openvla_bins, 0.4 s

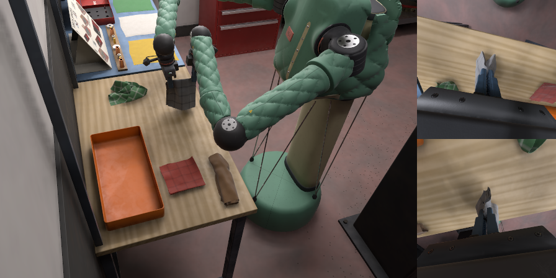R -171 -243 1628, 5 67 74, -31 -70 65, 5. L -66 -274 1645, -16 71 68, 31 69 -65, 4. Base. Camera 2011, 5 -69 -72

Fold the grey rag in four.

122 111 142 126 128 128 0 122 111 142 128 128 128 0 128 128 128
